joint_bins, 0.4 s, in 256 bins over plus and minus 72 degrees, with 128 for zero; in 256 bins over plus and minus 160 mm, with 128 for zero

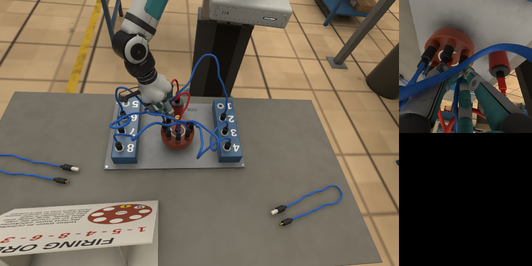R joints 33 48 86 21 59 167, 572 -242 942, 1 35 -94, -84 51 18, 3, tips 0 -12 148, 6 -3 150, 6 9 152, -4 4 150, -17 -8 147. Torso joints 755. Base. Camera 1037 -193 1537, -54 9 -84, -2 99 12

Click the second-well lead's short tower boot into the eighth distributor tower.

128 127 128 128 129 128 0 128 128 128 128 128 128 128 128 128 128 128 128 128 128 128 128 128 128 128
